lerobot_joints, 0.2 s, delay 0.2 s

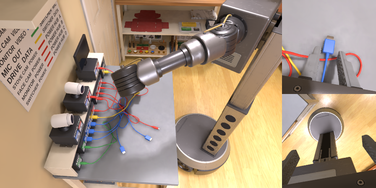R joints 141 23 -80 131 -74 54 -149, 293 -119 512, 0 0 -100, 0 -100 0, 110. L joints 77 62 -123 106 -17 1 -122, 451 310 40, 23 -53 -82, -92 -39 0, 29. Torso joints 892. Base. Camera -53 916 924, 39 -50 -78, -80 -60 -1
{"right_j1.pos": 140.6, "right_j2.pos": 22.9, "right_j3.pos": -79.7, "right_j4.pos": 131.2, "right_j5.pos": -74.2, "right_j6.pos": 53.5, "right_j7.pos": -149.1, "right_grip.pos": 100, "left_j1.pos": 76.5, "left_j2.pos": 61.6, "left_j3.pos": -122.8, "left_j4.pos": 105.5, "left_j5.pos": -17.1, "left_j6.pos": 0.8, "left_j7.pos": -122.2, "left_grip.pos": 26, "t1.pos": 891.6, "forward.pos": 0.0, "left.pos": 0.0, "turn_left.pos": 0.0}

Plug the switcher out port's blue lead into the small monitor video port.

{"right_j1.pos": 140.6, "right_j2.pos": 22.9, "right_j3.pos": -79.7, "right_j4.pos": 131.2, "right_j5.pos": -74.2, "right_j6.pos": 53.5, "right_j7.pos": -149.1, "right_grip.pos": 100, "left_j1.pos": 74.8, "left_j2.pos": 57.7, "left_j3.pos": -122.5, "left_j4.pos": 103.6, "left_j5.pos": -17.6, "left_j6.pos": -2.0, "left_j7.pos": -120.2, "left_grip.pos": 26, "t1.pos": 891.6, "forward.pos": 0.0, "left.pos": 0.0, "turn_left.pos": 0.0}
